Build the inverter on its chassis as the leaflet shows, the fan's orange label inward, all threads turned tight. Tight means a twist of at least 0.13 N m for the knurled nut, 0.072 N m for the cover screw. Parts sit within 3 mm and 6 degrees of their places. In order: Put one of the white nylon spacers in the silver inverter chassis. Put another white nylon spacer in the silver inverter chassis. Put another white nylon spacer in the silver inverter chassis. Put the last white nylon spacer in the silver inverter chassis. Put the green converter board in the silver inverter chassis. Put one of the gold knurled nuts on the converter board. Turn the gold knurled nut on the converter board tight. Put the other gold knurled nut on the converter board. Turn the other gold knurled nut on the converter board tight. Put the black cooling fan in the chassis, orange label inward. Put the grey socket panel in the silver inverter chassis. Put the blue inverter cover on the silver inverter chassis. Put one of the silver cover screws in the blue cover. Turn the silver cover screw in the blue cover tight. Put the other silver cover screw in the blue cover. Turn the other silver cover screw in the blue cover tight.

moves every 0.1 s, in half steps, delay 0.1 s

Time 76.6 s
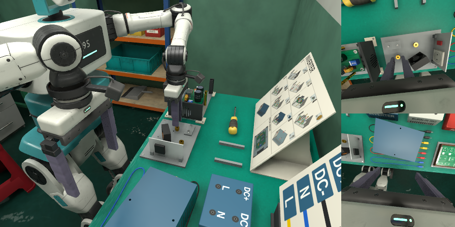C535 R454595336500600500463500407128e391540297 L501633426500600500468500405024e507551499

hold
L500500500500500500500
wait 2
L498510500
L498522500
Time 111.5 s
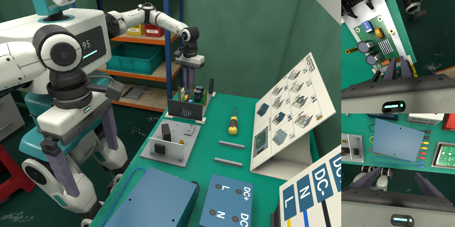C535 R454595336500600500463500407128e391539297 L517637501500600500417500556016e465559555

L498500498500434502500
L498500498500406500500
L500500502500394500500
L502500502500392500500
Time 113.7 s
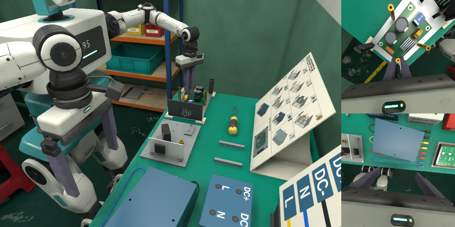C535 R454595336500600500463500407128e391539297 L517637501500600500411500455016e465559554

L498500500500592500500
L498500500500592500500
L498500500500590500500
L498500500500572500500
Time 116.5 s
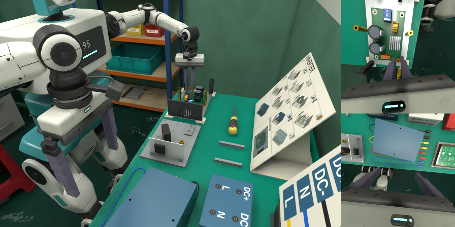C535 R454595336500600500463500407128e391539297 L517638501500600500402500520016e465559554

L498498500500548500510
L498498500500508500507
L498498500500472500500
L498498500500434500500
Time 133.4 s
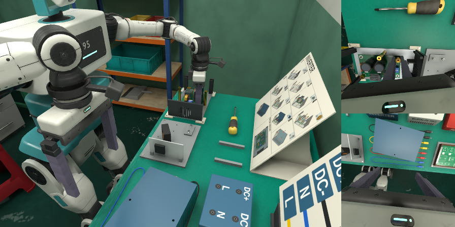C535 R454595336500600500463500407128e391539297 L525637462500600500476500403017e493571530

L500500500500608500500
L500500500500608500500
L500500500500608500500
L500500500500608500500
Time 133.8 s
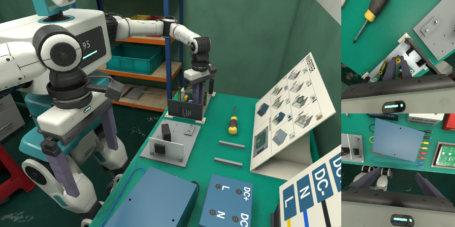C535 R454595336500600500463500407128e391539297 L525637462500600500413500451017e493570530

L500500500500606500500e502490498
L500500500500606500500
L500500500500608500500
L500500500500608500500
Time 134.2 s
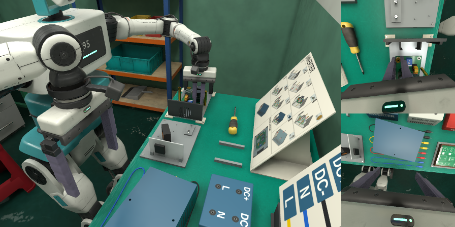C535 R454595336500600500463500407128e391539297 L525637462500600500404500529017e493569530

L500500500500608500500
L500498500500608500500
L500498500500606500500
L500498500500606500500
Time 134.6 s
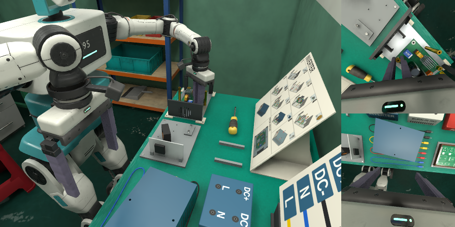C535 R454595336500600500463500407128e391539297 L525637462500600500456500590017e493568530

L500498500500608500500
L500498500500608500500e502490500
L500498500500608500500
L500498500500602500500
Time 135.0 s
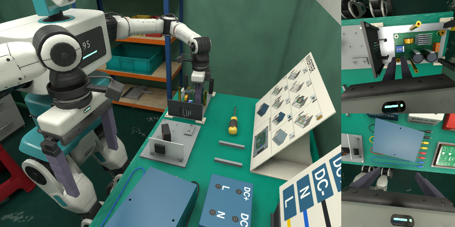C535 R454595336500600500463500407128e391539297 L525637462500600500535500594017e494567530

L500498500500578500500
L500500500500548500510
L500502500500510500506
L500504500500472500500
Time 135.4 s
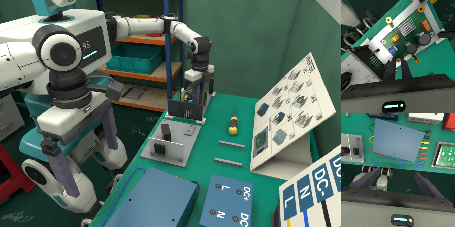C535 R454595336500600500463500407128e391539297 L525637462500600500575500566017e494567530

L500504500500434500500
L500504500500404500500
L500504500500392500500
L500504500500390500500e500496502
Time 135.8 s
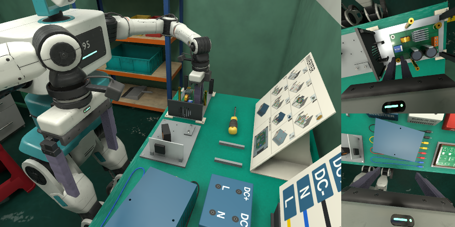C535 R454595336500600500463500407128e391539297 L525637462500600500530500595017e494568530

L500504500500388500500
L500500500500390500500
L500500500500392500500
L500500500500392498500
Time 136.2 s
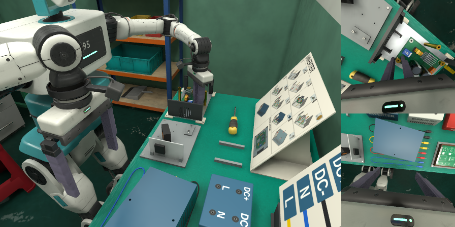C535 R454595336500600500463500407128e391539297 L524637462500600500450500587023e494568530

L500500500500390498500
L500500500500390500500
L500500500498392500500
L500500500498392500500
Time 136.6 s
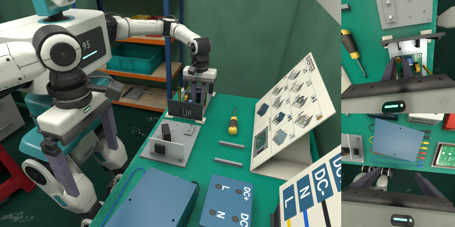C535 R454595336500600500463500407128e391539297 L525637462500600501402500522023e494569530

L500502500500392500500
L500500500500390500500e500500500
L500500500500390500500
L500500500500392500500
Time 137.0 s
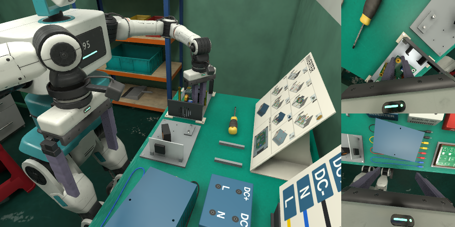C535 R454595336500600500463500407128e391539297 L525637462500600500418500443023e493570530

L500500500500392500500
L500500500500392500500
L500500500500392500500
L500500500500392500500e500498500
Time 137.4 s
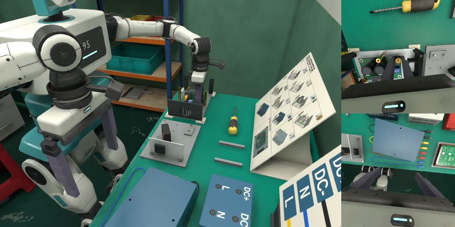C535 R454595336500600500463500407128e391539297 L525637462500600500485500401023e493571530

L500500500500390500500
L500500500500390500500
L500500500500392500500
L500500500500392500500
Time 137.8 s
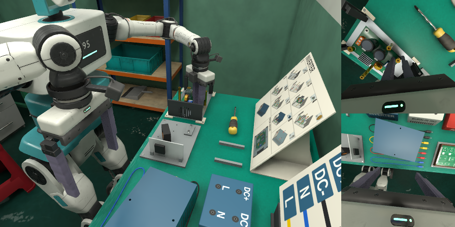C535 R454595336500600500463500407128e391539297 L525637462500600500563500422023e493571530

L498500500500392500500
L498500500500396500486
L500500500500420500500
L502500500500450502500e502496498
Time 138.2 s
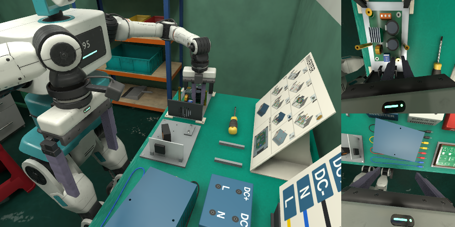C535 R454595336500600500463500407128e391539297 L524637462501600500599499489020e492573530

L500500500500476502500
L500500500500492500500
hold
hold
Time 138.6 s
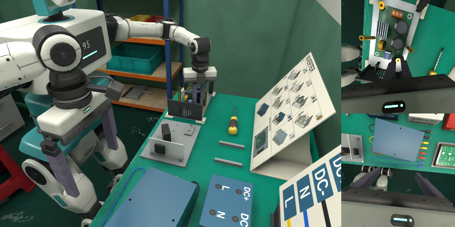C535 R454595336500600500463500407128e391539297 L524637462500600500600500506017e493573530

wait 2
L500500500500544500500
L500500500500588500500
L500500500500602500500
L500500500500602500500
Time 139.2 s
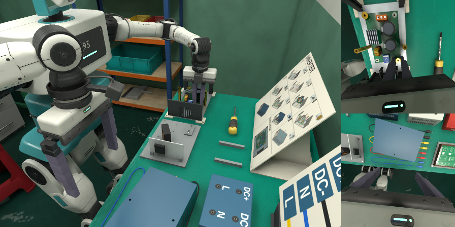C535 R454595336500600500463500407128e391539297 L524637462500600500593500464017e493572530

L500500500500604498500
L500500500500604498500
L500500500500604500500
L500500500500604500500e502490500
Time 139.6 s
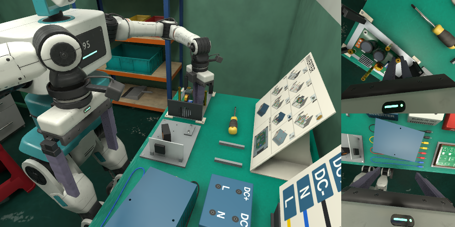C535 R454595336500600500463500407128e391539297 L524637462500600500541500409017e493572530

L500500500500604500500
L500500500500604500500
L500500500500604500500
L500500500500604500500
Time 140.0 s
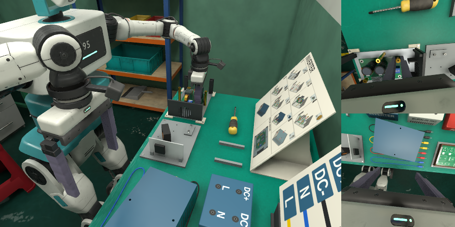C535 R454595336500600500463500407128e391539297 L524638462500600500464500407017e493571530

L500500500500604500500
L500500500500604500500
L500500500500604500500
L500500500500602500500e502490498
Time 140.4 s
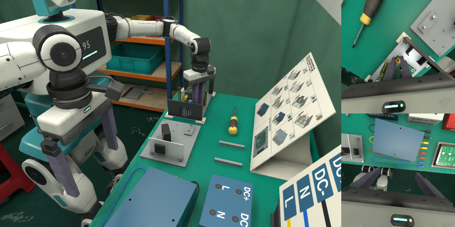C535 R454595336500600500463500407128e391539297 L524638462500600500408500460017e493570530

L500500500500602500500
L500500500500604500500
L500500500500604500500
L500500500500604500500
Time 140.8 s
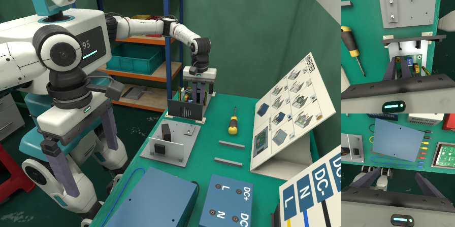C535 R454595336500600500463500407128e391539297 L524638462500600500407500536017e493569530

L500500500500604500500
L500500500500604500500
L500498500500604500500
L500498500500604500500
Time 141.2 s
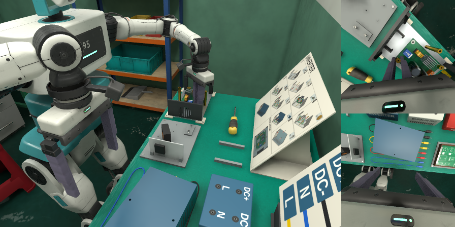C535 R454595336500600500463500407128e391539297 L525638462500600500460500591017e493569530

L500498500500604500500e502490500
L500498500500604500500
L500498500500604500500
L500498500500598500500
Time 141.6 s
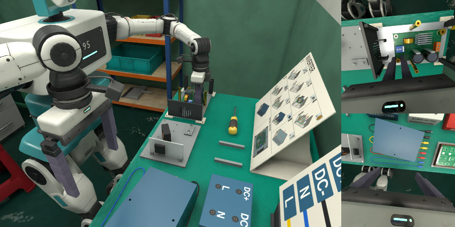C535 R454595336500600500463500407128e391539297 L524638462500600500536500593017e494567530

L500498500500576500500
L500498500500548500510
L500498500500508500506
L500498500500472500500
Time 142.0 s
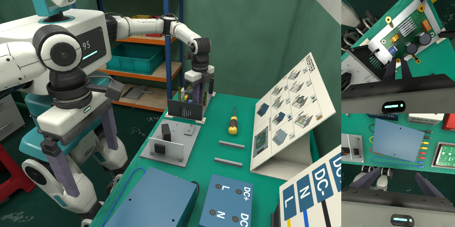C535 R454595336500600500463500407128e391539297 L524638462500600500575500566017e494567530

L500500500500434500500
L500502500500404500500
L500502500500392500500
L500500500500392500500e500498500
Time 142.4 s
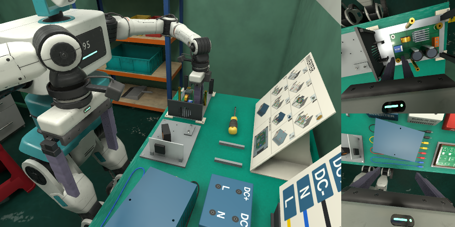C535 R454595336500600500463500407128e391539297 L525637462500600500529500596023e494568530

L498500500500392500500
L500500500500392500500
L500500500500392500500
L500500500500390500500
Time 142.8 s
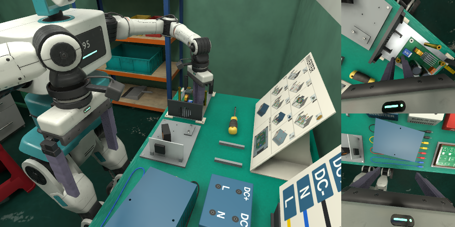C535 R454595336500600500463500407128e391539297 L525637462500600500450500587023e494568530

L500500500500390500500
L500500500498392500500e500496500
L500500500498392500500
L500500500500392500500
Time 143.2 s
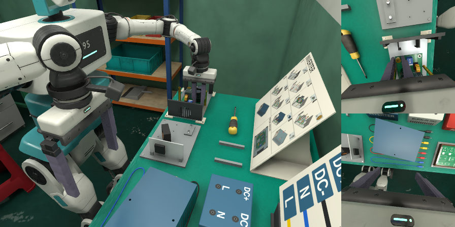C535 R454595336500600500463500407128e391539297 L525638462500600500402500522023e493569530

L500500500500392500500
L500500500500390500500
L498500502500390500500
L500500500500392500500
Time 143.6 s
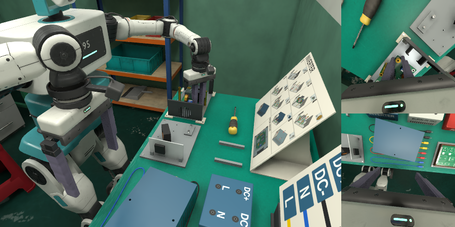C535 R454595336500600500463500407128e391539297 L524638462500600500418500443023e493570530

L500500500500392500500
L500500500500392500500
L500500500500392500500e500498502
L500500500500390500500
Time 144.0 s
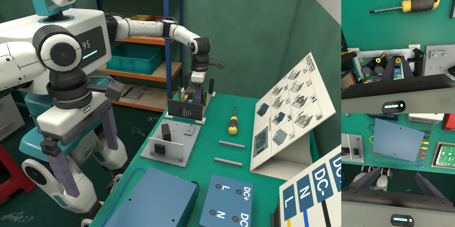C535 R454595336500600500463500407128e391539297 L524637462500600500486500401023e493571530

L502500500500390500500
L500500500500392500500
L500500500500392500500
L500500500500392500500
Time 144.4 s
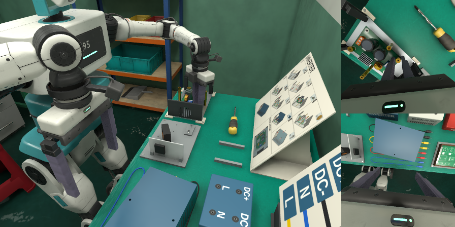C535 R454595336500600500463500407128e391539297 L525637462500600500563500422023e493572530

L500500500500392502500
L500500500500396502486
L500500500500420500500e503496496
L498500500500450500500
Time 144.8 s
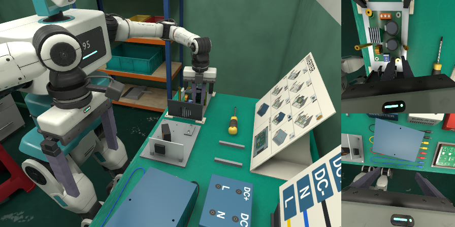C535 R454595336500600500463500407128e391539297 L525637462500600500599500489023e493573530

L500500498500476500500
L500500498500492500500
hold
hold
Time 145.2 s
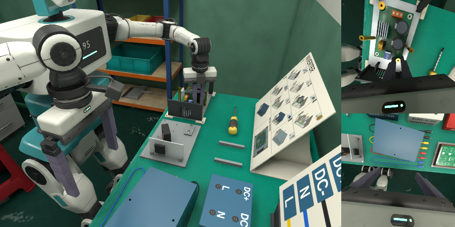C535 R454595336500600500463500407128e391539297 L524638462500600500600500506017e493572530

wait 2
L500500498500544500500
L500500498500588500500
L500500498500604500500
L500500498500604500500
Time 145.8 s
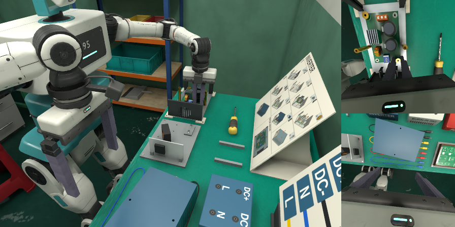C535 R454595336500600500463500407128e391539297 L525638462500600500594500465017e493572530

L500500498500604500500
L500500498500606500500
L500500500500606500500
L500500500500606500500
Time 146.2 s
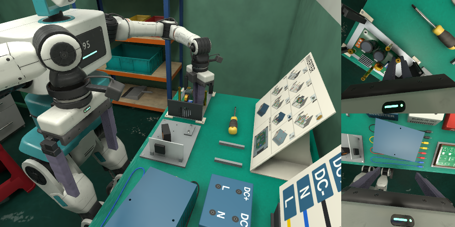C535 R454595336500600500463500407128e391539297 L525638462500600500542500409017e493572530

L500500500500606500500e499492504
L500500500500604500500
L500498500500604500500
L500498500500604500500
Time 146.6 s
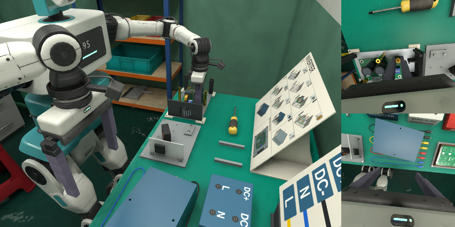C535 R454595336500600500463500407128e391539297 L525638462500600500464500407017e493571530

L500498500500602500500
L500498500500602500500
L500498500500604500500e502488500
L500498500500604500500
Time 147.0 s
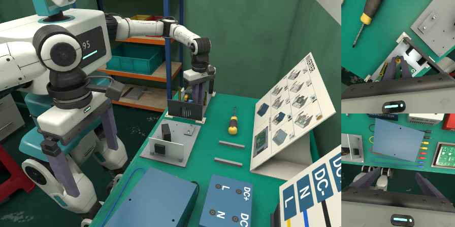C535 R454595336500600500463500407128e391539297 L525638462500600500409500459017e493570530

L500498500500604500500
L500498500500604500500
L500498500500604500500
L500498500500604500500
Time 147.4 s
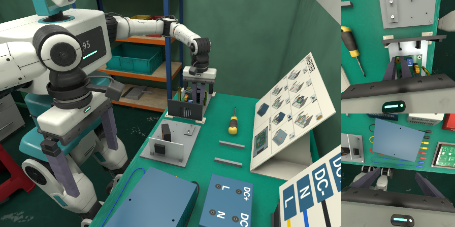C535 R454595336500600500463500407128e391539297 L524638462500600500407500536017e493569530

L500498500500604500500
L500498500500604500500
L500498500500604500500
L500498500500604500500
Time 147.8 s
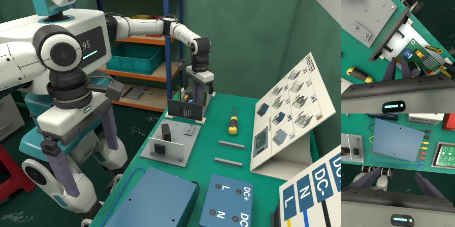C535 R454595336500600500463500407128e391539297 L524638462500600500460500592017e493569530

L500498500500604500500e502488500
L500498500500604500500
L500498500500604500500
L500498500500598500500
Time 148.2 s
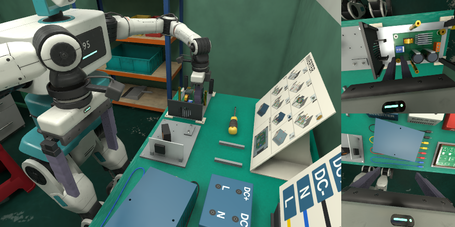C535 R454595336500600500463500407128e391539297 L524638462500600500537500593017e494567530

L500498500500576500500
L500498498500548500510
L500498498500508500506
L500498498500472500500
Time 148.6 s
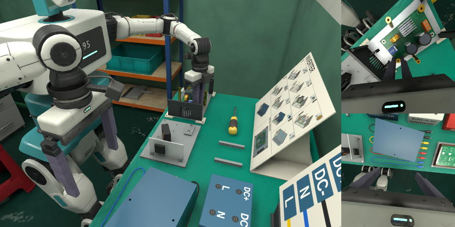C535 R454595336500600500463500407128e391539297 L524638462500600500575500566017e494567530

L500498500500434500500
L500502502500404500500
L500502502500392500500
L500500500500392500500
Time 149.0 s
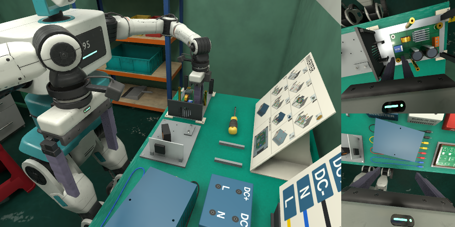C535 R454595336500600500463500407128e391539297 L525638462500600500529500596023e494568530

L500500500500392502500e500500500
L498500500500392502500
L500500500500392500500
L500500500500392500500
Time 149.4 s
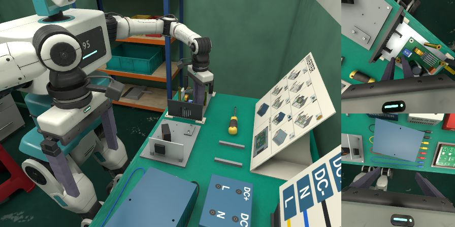C535 R454595336500600500463500407128e391539297 L525637461500600500450500587023e493568530

L500500500500390500500
L500500500500390500500
L498500500500392500500e500498500
L500500500500392500500
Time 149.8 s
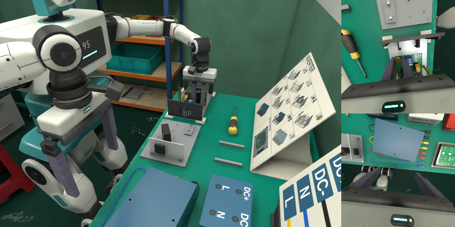C535 R454595336500600500463500407128e391539297 L524637462500600500402500522023e493570530

L500500500500392500500
L500502500500390500500
L500500500500390500500
L500498500500392500500
